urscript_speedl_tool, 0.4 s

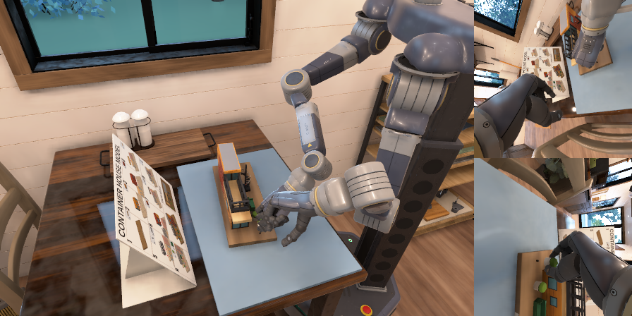R 83 711 613, -47 84 26, -48 0 -88, 8, tips 15 30 124, 15 61 125, 7 45 63, -10 43 56, -22 42 51. L 95 542 442, -34 91 -22, 62 5 -78, 19, tips 15 -23 124, 16 -71 125, 7 -43 74, -10 -40 66, -22 -39 60. Base. Camera 787, 1 61 80, 100 -1 0

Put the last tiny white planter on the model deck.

speedl(in_tool([0.020, 0.003, 0.030, 0.00, -0.01, 0.01]), a=5) # right
rq_move(255) # right
set_thumb([0.000, 0.000, 0.000]) # right
set_index([0.000, 0.000, 0.000]) # right
set_middle([0.000, 0.000, 0.000]) # right
set_ring([0.000, 0.000, 0.000]) # right
set_little([0.000, 0.000, 0.000]) # right
speedl(in_tool([0.000, -0.001, -0.001, 0.00, 0.00, 0.00]), a=5) # left
rq_move(205) # left
set_thumb([0.000, 0.000, 0.000]) # left
set_index([0.000, 0.000, 0.000]) # left
set_middle([0.000, 0.000, 0.000]) # left
set_ring([0.000, 0.000, 0.000]) # left
set_little([0.000, 0.000, 0.000]) # left
set_base([0.000, 0.000, 0.000])
